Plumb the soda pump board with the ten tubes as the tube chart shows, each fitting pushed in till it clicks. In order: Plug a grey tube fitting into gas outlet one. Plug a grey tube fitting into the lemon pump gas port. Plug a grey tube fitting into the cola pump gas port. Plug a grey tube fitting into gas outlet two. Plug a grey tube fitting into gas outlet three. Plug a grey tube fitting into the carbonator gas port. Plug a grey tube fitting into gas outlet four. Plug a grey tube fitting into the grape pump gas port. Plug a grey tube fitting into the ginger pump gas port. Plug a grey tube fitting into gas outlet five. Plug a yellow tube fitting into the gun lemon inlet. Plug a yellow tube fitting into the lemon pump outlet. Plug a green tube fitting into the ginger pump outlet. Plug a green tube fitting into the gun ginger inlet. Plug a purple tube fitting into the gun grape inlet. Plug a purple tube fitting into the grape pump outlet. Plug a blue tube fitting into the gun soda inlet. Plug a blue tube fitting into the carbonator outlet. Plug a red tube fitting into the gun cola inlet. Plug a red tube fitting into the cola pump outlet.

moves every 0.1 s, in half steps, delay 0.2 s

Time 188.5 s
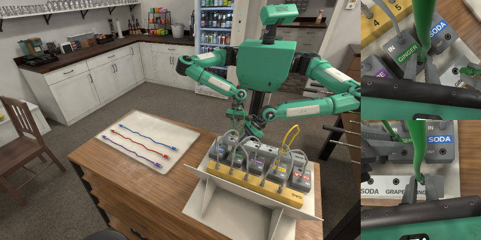C535 R566670453479579442406500534016e501591524 L566671432440579489482500598016e690605426

R500518502 L502516502
R500520502 L502518500500500498500
R502520502502500498500 L500520502
R502522504 L502524504500500498500
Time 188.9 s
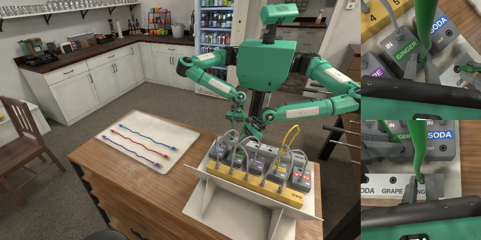C535 R566674454479579442406500534016e501594524 L567674432440579489482500598016e689607426

R502528504 L502526504500500496500
R502530502504500500500 L502530502
R502526502506500498500e504508494 L500530502
hold
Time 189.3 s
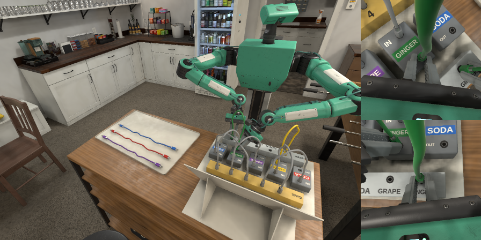C535 R566678454479578442406500534016e502597523 L567677432440579488482501598016e689609427

hold
L502524504
hold
hold
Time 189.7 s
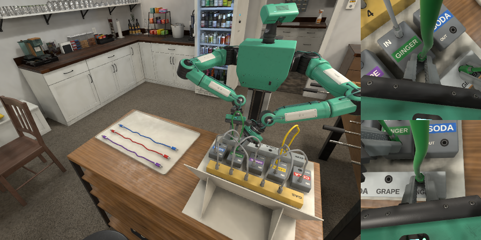C535 R566679453479579442406500534016e502597523 L567679432440579488482501598016e688610427

L502520504502500494500
L502522504
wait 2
R502506502502498500500 L502508504502500498500
R502496502500498500500 L502498504502500500500
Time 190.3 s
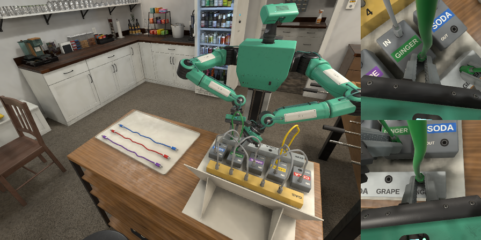C535 R566679453479579442406500534016e502597523 L567679432440579488482501598016e688610427

R502494502 L502494504e502490498
hold
L502494504498500500500
hold
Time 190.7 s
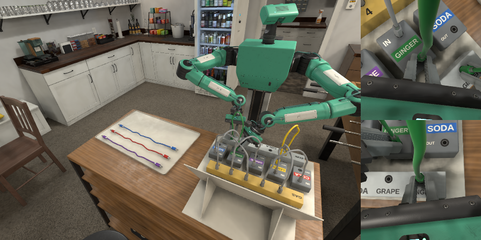C535 R566679453479579443406500534016e502597524 L567679432440579489482500598016e689609427

hold
R502498504500500500500 L502496504
hold
hold
hold
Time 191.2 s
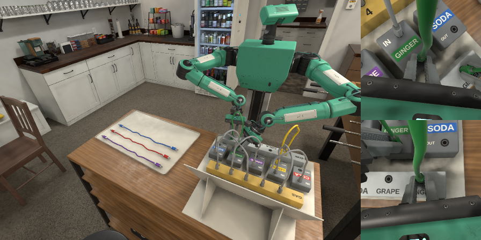C535 R566679453480579443406500534016e502597524 L567679432440579489482500598016e689609427

R502498504500500500511 L502496504500500500511
hold
L502498502
hold
R500498500
R504490510498500500500 L512490504
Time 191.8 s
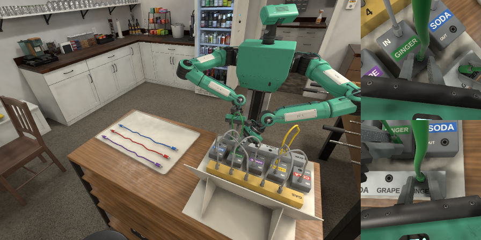C535 R566678454480579443406500534027e502597524 L567678432440579489482500598027e689609427

R508476524 L526476508
R512458536 L536456510
R514440540e496464510 L540440512
R512426532e496452512 L530424508
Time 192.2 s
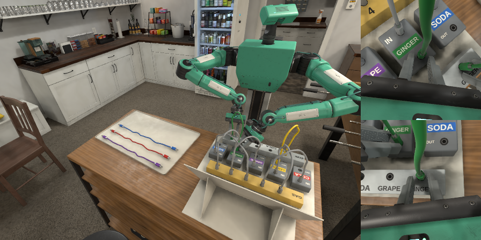C535 R567675457480579442406500534027e501595525 L570676433440579489482500598027e694607427

R508412518e498442514 L516412506
R502406510e498442518 L508406504
R500406506e500440520 L504404504
R502406506e496442524 L504404502
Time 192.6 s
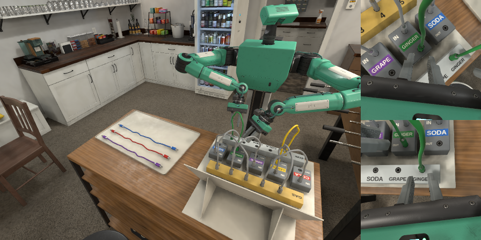C535 R570659462479579442406500534027e500583528 L576659434440579489482500598027e700597427

R502404506e500444524 L504404504500500502500
R502406504e502446524 L502404504
R502406504e504448524 L502406504
R502408504e502454524 L502408502
